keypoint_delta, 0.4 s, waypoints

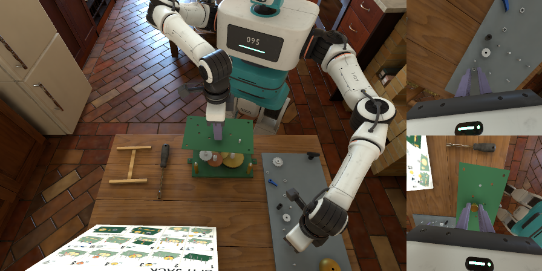R 30 584 406, 5 100 -1, 10 0 99, 23. L 257 766 122, 0 100 0, 79 0 61, 19. Base. Camera 812, -3 83 56, 100 3 0

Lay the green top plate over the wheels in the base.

R517554500506499523499499478 L500500500
